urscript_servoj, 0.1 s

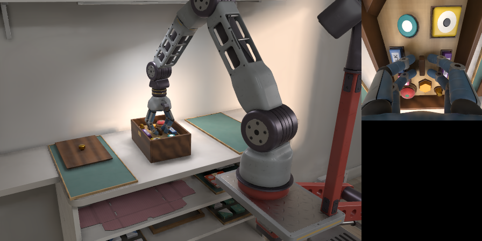R joints 75 29 111 1 40 -73, 436 -493 77, 1 0 -100, 100 -5 1, 24, tips 18 -20 147, 18 20 146, -18 20 146, -18 -21 146. Torso joints 359. Base. Camera 953 686 601, -43 -83 -35, -89 46 0
servoj([1.3077, 0.5017, 1.9448, 0.0210, 0.6927, -1.2707])
rq_move(206)
set_thumb([0.018, -0.020, 0.147])
set_index([0.018, 0.020, 0.146])
set_middle([-0.018, 0.020, 0.146])
set_ring([-0.018, -0.021, 0.146])
set_torso([0.359])
set_base([0.000, 0.000, 0.0000])

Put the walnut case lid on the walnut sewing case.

servoj([1.3078, 0.4877, 1.9409, 0.0207, 0.7101, -1.2703])
rq_move(201)
set_thumb([0.018, -0.022, 0.147])
set_index([0.018, 0.022, 0.147])
set_middle([-0.018, 0.022, 0.147])
set_ring([-0.018, -0.023, 0.147])
